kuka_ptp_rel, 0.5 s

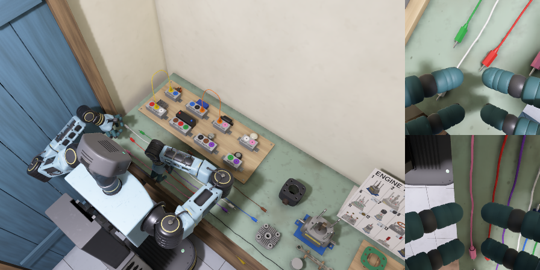R joints 75 9 -90 115 77 -98 104, 285 42 92, 0 -8 -100, 100 2 0, 13, tips 19 -15 109, 19 14 109, -19 15 109, -19 -15 109. L joints -48 39 52 137 77 -79 31, 329 388 103, 44 -28 -85, -82 -52 -26, 13, tips 19 15 109, 19 -15 109, -19 -14 109, -19 15 109. Torso joints 699. Base. Camera -44 -503 1408, 39 35 -85, 63 -78 -3

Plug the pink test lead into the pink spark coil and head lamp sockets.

R: PTP_REL {A1 0.08, A2 -1.70, A3 -0.12, A4 -1.54, A5 0.14, A6 -0.34, A7 0.20}
R: GRIP(12.7)
L: PTP_REL {A1 0.03, A2 -0.28, A3 0.29, A4 -1.49, A5 0.82, A6 0.11, A7 -1.63}
L: GRIP(13.0)
SET_base({forward 0.7, left -111.2, turn_left -0.23})
